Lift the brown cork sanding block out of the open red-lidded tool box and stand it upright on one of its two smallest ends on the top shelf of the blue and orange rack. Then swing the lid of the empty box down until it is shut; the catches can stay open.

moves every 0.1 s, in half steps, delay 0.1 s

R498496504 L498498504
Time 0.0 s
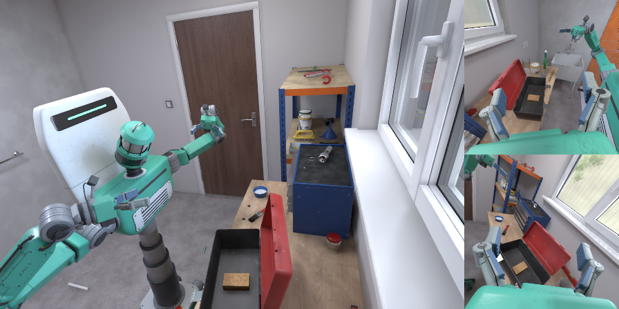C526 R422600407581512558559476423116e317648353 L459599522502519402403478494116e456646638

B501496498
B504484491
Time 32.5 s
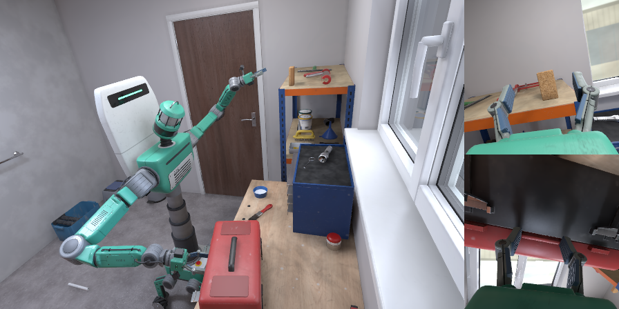C526 R449704433598520491509501600067e312687449 L543558670590466471470502405095e453634731

hold
hold
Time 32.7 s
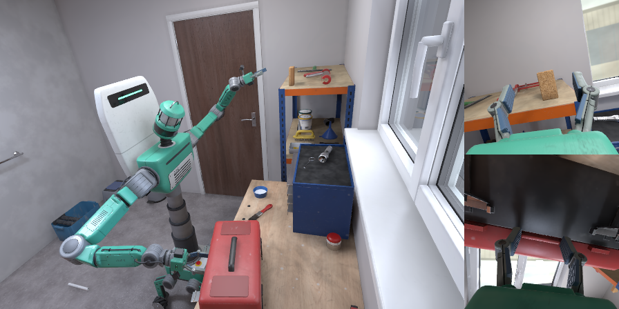C526 R449704433598520491509500600074e312687449 L543558670590466471470502405095e453634731

hold
R491492501500500503500
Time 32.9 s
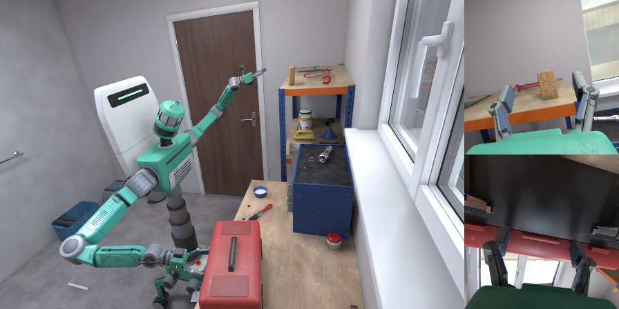C526 R449704433598520491509500600098e312687449 L543558670590466471470502405095e453634731

R477486502499500506500
R463474497500500510500
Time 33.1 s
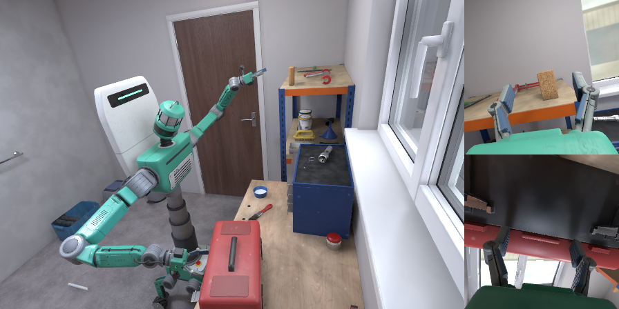C526 R448703433597521491509500600098e311684449 L543558670590466471470502405095e453634731

R457464484502500513500e472424498
R461454466503502518500e479418495
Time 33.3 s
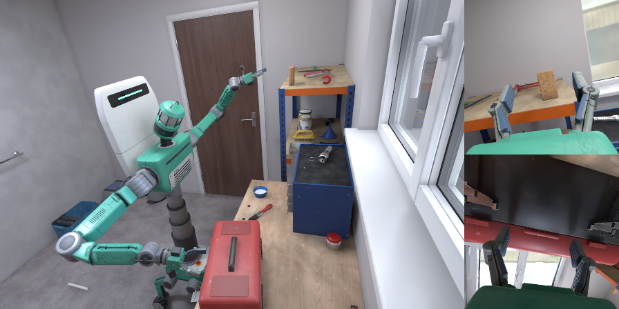C526 R445702433597524491509501600098e309680449 L543558670590466471470502405095e453634731

R473448448501502519500e494436492
R483446441500500517500e501464492
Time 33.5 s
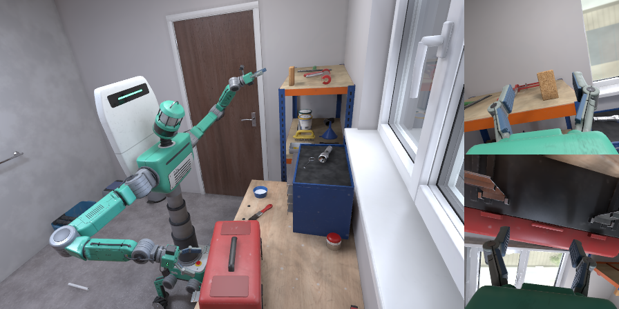C526 R441698430595530491509500600098e306672448 L543558670590466471470502405095e453634731

R486448442503498515500
R486454449502500513500
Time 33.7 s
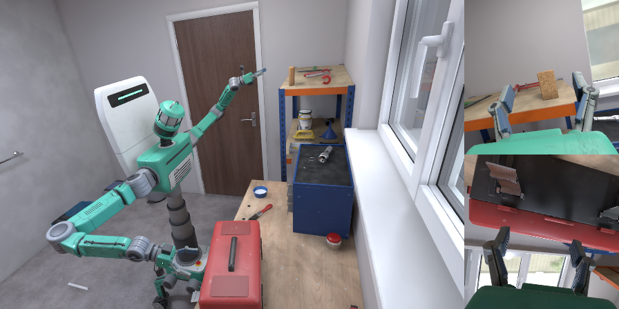C526 R439691422592537491509501600098e307667447 L543558670590466471470502405095e453634731

R488462459501500512500
R492474474
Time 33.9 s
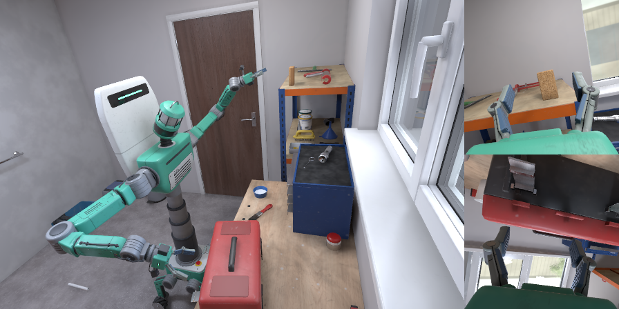C526 R438687417590542492509500600098e308667446 L543558670590466471470502405095e453634731

R496486488
hold
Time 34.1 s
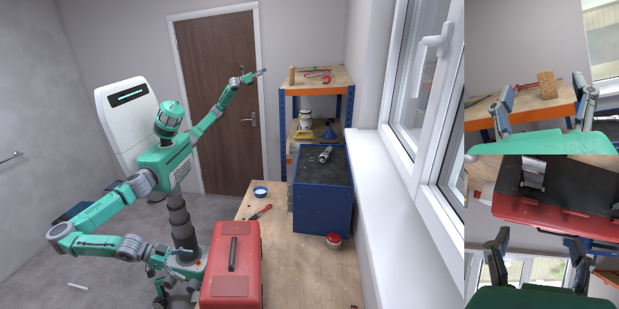C526 R437685414590544492509500600098e309667446 L543558670590466471470502405095e453634731

hold
hold
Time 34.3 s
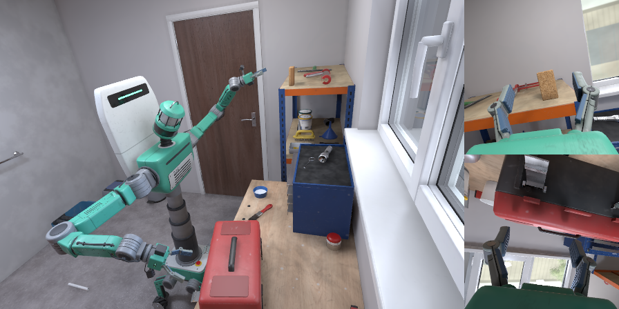C526 R437684414590543492509500600098e309667446 L543558670590466471470502405095e453634731

hold
hold
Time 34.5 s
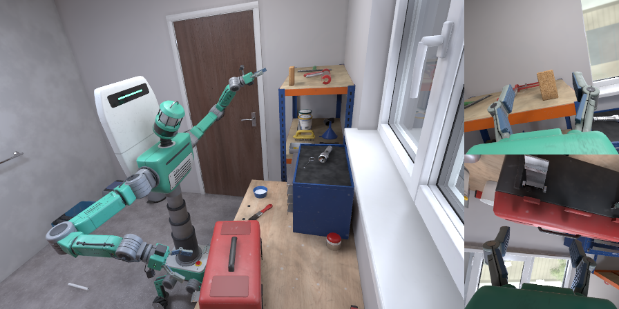C526 R437685414590543492509500600098e309667446 L543558670590466471470502405095e453634731

hold
R500498503
